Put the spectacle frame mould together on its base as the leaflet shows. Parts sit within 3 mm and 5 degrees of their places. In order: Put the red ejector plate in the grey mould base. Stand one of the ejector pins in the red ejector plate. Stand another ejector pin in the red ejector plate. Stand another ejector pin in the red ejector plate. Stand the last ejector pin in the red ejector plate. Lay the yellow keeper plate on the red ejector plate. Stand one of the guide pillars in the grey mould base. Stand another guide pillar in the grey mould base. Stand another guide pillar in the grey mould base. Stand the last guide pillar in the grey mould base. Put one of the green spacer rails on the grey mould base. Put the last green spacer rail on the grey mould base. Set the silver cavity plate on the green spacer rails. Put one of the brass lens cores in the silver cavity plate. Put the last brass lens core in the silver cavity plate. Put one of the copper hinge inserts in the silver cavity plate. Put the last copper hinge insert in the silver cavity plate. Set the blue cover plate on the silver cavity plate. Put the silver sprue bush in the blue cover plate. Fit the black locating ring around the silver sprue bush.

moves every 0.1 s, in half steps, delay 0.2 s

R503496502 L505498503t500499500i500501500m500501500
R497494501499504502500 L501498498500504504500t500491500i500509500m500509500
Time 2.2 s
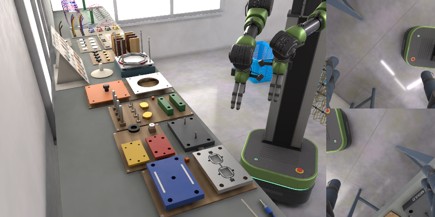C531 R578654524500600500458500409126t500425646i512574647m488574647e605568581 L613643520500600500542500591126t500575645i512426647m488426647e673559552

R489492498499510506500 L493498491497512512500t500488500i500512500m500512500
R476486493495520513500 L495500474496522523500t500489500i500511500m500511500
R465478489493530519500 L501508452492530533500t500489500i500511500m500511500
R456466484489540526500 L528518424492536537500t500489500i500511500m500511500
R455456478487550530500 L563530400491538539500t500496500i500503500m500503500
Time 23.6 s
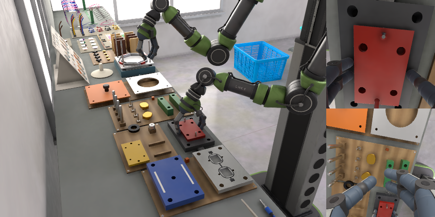C531 R478620566498600502581500558012t500485646i512514646m488514646e560619570 L522676500501600500406501466087t500552645i512448647m488447647e618625472

R492546451502482500500 L520440441500492500500i500503500m500503500
R485566432504474501500 L530438412500488500500i500503500
R483584415504468499500 L539438388500484500500
R481594402504462499500 L544436374500482500500
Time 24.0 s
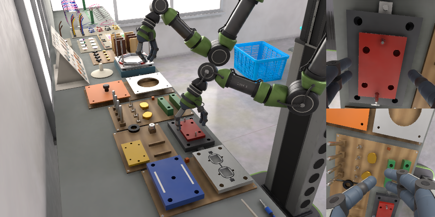C531 R477623563498600503579500561012t500485646i512514646m488514646e560619569 L523668496501600500407501464089t500553646i512447647m488447647e619625471

R480598398504458499500 L545436368500482500500
R479602396504456499500 L545436368500482500500
R479602396504456501500 L545436368498482500500
R478602398504458501500 L545438370498482500500
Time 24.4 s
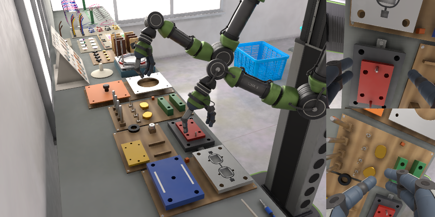C531 R473637549499600505566497575012t500485646i512514646m488514646e563620565 L529659478501600501410501456088t500553646i512448647m488448647e626627466

R479598404504460501500 L544440376498484500500
R481590412502464500500 L542444386498484500500
R487576434502472500500 L533454407498488500500
R492560458500480500500 L525464430498490500500
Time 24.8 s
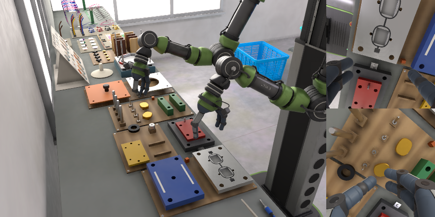C531 R470653533498600507546495588012t500485646i512514646m488514646e561619560 L536649457500600501415501448088t500553646i512448647m488448647e630627464

R498536479 L517478459
R502518492
hold
hold
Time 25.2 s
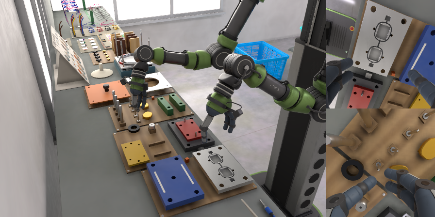C531 R467664524497600508534493594012t500485646i512514646m488514646e559618557 L540643444501600501418501443088t500553646i512448647m488448647e631627463

hold
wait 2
R500498502 L500500500
hold
hold
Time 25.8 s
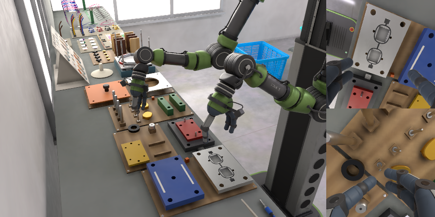C531 R468665524497600508534494594012t500485646i512514646m488514646e559618557 L541642444501600500418501442088t500553646i512448647m488448647e630627463

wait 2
R500508502502500500500
R500520502
R500532502
R500538502
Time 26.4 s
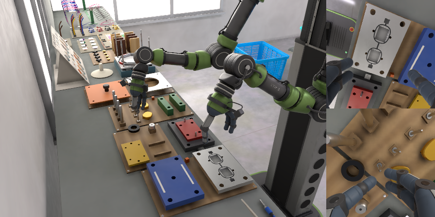C531 R467665524497600508534494594012t500485646i512514646m488514646e559618557 L541642444501600500418501442088t500553646i512448647m488448647e630627463

R502536502
R502530502
R502518500500500502500
R502510500
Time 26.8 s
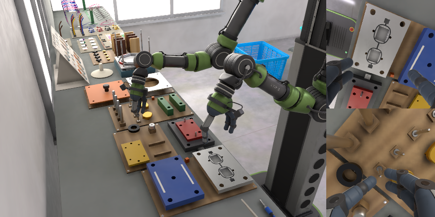C531 R467671524497600509534493594012t500485646i512514646m488514646e558618557 L541642444501600500418501442088t500553646i512448647m488448647e630627463

hold
hold
hold
Rt500505500i500496500m500496500
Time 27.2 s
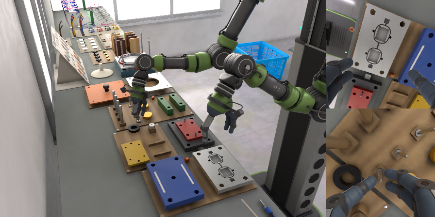C531 R467673525496600508534493594012t500485646i512514646m488514646e559618558 L541642444501600500418501442088t500553646i512448647m488448647e630627463

Rt500506500
Rt500506500i500495500m500495500
Rt500506500i500495500m500495500
Rt500505500i500495500m500495500
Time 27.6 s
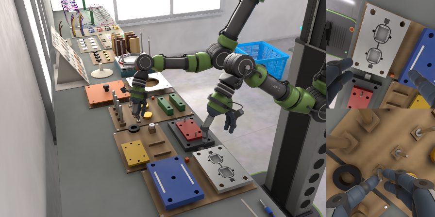C531 R467673525496600508534493594007t500488646i512512647m488512647e559618558 L541642444501600500418501442088t500553646i512448647m488448647e630627463

Rt500501500i500498500m500495500
Rt500503498m500499499
Rt500505497i500496498m500499499
hold
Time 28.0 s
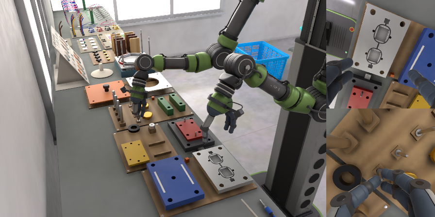C531 R467673525496600508534493594000t500492646i512509647m488506647e559618558 L541642444501600500418501442088t500553646i512448647m488448647e630627463

Ri500494498m500499500
Rt500504499
hold
hold
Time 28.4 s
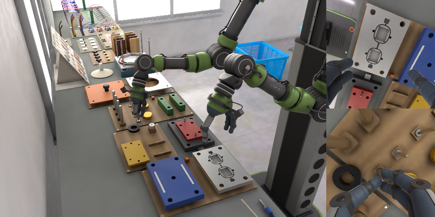C531 R467673525496600508534493594000t500494645i512509647m488506646e559618558 L541642444501600500418501442088t500553646i512448647m488448647e630627463

hold
R502486500
R504474499
R518462493
R536458485502500500500
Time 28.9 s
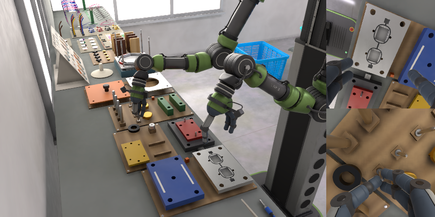C531 R467673525496600508534493594000t500494645i512509647m488505646e559618558 L541642444501600500418501442088t500553646i512448647m488448647e630627463

R563460470
R586468459
R609480447502500498500
R625488440504500499500
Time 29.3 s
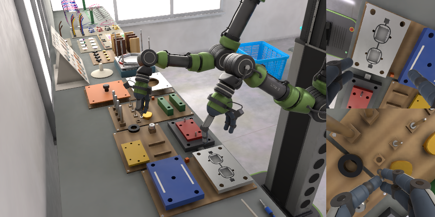C531 R472667522496600509534493594000t500494645i512509647m488505646e562620557 L540642444501600500418501442088t500553646i512448647m488448647e630627463

R633494438
R636496436504500501500
R636498436504500501500
R636498434
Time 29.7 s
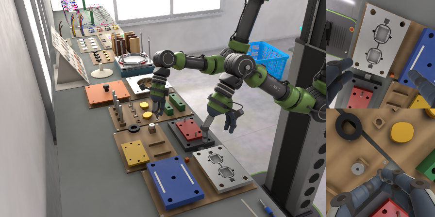C531 R492665513496599511534491594000t500494645i512509647m488505646e575624558 L541642444501600500418501442088t500553646i512448647m488448647e630627463

R636498436504500499500 L502500502
R636498436
R629498441
R618498445502500500500
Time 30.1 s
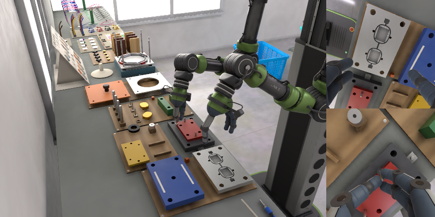C531 R510665503495599513534489593000t500494645i512509647m488505646e588627560 L541642444501600500418501442088t500553646i512448647m488448647e630627463

R592500458
R568502469t500503499i500493497m500499499 L502498500
R538502483
hold
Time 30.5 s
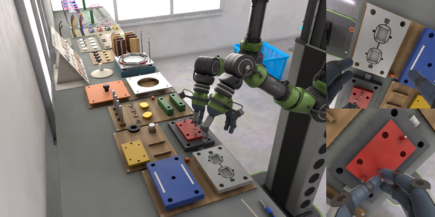C531 R530665494495599515534488593000t500494646i512509647m488505646e595627564 L541642444501600500418501442088t500553646i512448647m488448647e630627463

hold
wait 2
R502500500496500499500
R502502502490500498500
R502504502488500498500
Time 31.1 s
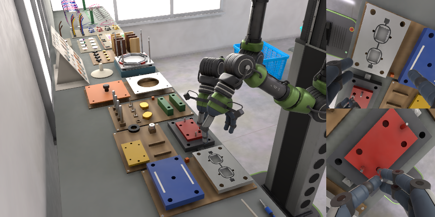C531 R534665492495599515534488593000t500493646i512509647m488505645e596627565 L541642444501600500418501442088t500553646i512448647m488448647e630627463

R502506502
R502508500
R502510500
R502510500
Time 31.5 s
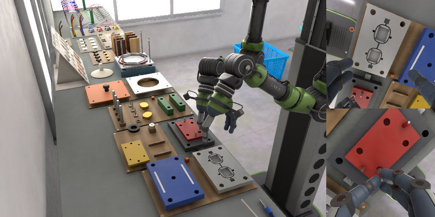C531 R534666492497599510534492594000t500493646i512509647m488505645e598627566 L541642444501600500418501442088t500553646i512448647m488448647e630627463

hold
hold
hold
hold
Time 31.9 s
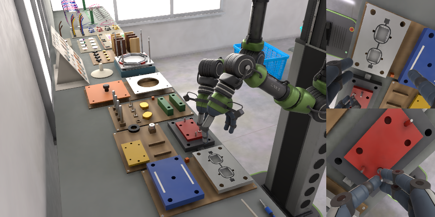C531 R534667492497600509534492594000t500493646i512509647m488505645e598627567 L541642444501600500418501442088t500553646i512448647m488448647e630627463

hold
Rt500503499i500495498
Rt500501500i500498500
Rt500499500i500501500m500501500
R502496502t500498500i500502500m500503500
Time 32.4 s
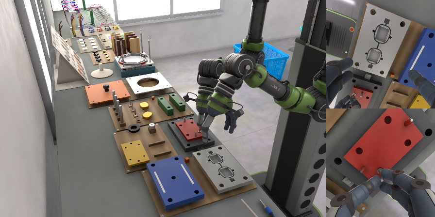C531 R534667492497600509534492594000t500493646i512509647m488505645e598627567 L541642444501600500418501442088t500553646i512448647m488448647e630627463

R502486502t500497499i500503499m500504500
R500474502t500496499i500504499m500505500
R495462503t500493500i500506500m500506501
R486458509t500494500i500503500m500505501
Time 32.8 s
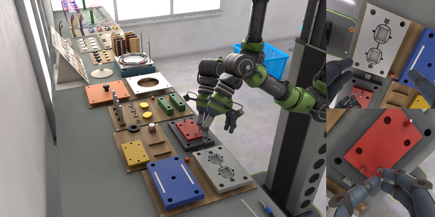C531 R534666492497600509534492594002t500491646i512511647m488508645e598627567 L541642444501600500418501442088t500553646i512448647m488448647e630627463

R465466523m500504501
R437478540
R411492557
R392502570
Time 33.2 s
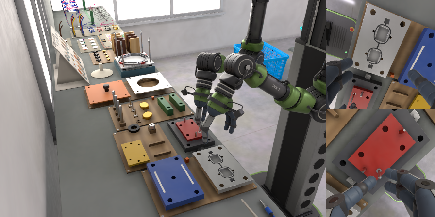C531 R531661494496600509534493594012t500484645i512515647m488513646e597627566 L541642444501600500418501442088t500553646i512448647m488448647e630627463

R380508577m500501500
R375510581
R373510580
R373510580500500502500
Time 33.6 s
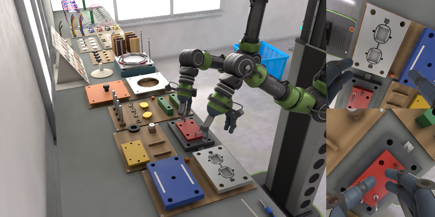C531 R514661505497600509534493594013t500484645i512515647m488514646e592627563 L541642444501600500418501442088t500553646i512448647m488448647e630627463

R373508580
R375508581
R375508581
R375510581
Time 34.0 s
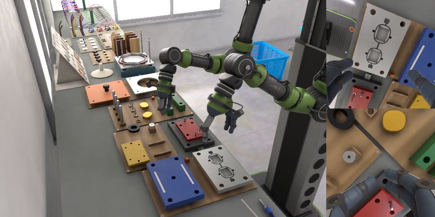C531 R493663517497600509534493594013t500484645i512515647m488514646e581625560 L541642444501600500418501442088t500553646i512448647m488448647e630627463

R380508577
R390506569
R413504558500500502500
R436504542
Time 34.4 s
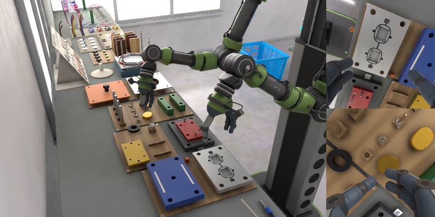C531 R476664528497600509534493594013t500484645i512515647m488514646e567621560 L541642444501600500418501442088t500553646i512448647m488448647e630627463

R464502525
R483500513
hold
R500498500500500500500
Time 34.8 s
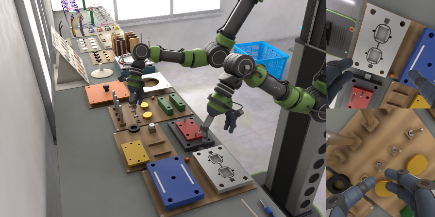C531 R463666536497600508534493594013t500484645i512515647m488514646e557617561 L541642444501600500418501442088t500553646i512448647m488448647e630627463

R502498500
hold
R502504500
R502512500
R502524498
R504532499
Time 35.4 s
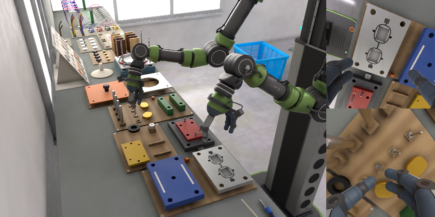C531 R462666536497600508534493594013t500484645i512515647m488514646e556617561 L541642444501600500418501442088t500553646i512448647m488448647e630627463

R504536499
R504532501
R502524500
hold
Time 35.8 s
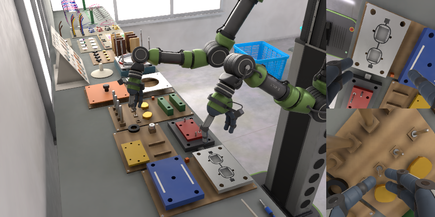C531 R463670536497600508534493594013t500484645i512515647m488514646e556617561 L541642444501600500418501442088t500553646i512448647m488448647e630627463

hold
hold
hold
Rt500505500i500495500m500496500
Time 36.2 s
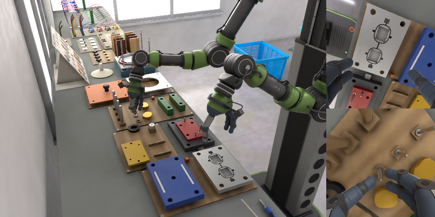C531 R463673536497600508534493594013t500484645i512515647m488514646e556617561 L541642444501600500418501442088t500553646i512448647m488448647e630627463

hold
Rt500505500i500495500m500496500
Rt500505500i500495500m500496500
Rt500505500i500495500m500496500
Rt500505500i500495500m500496500
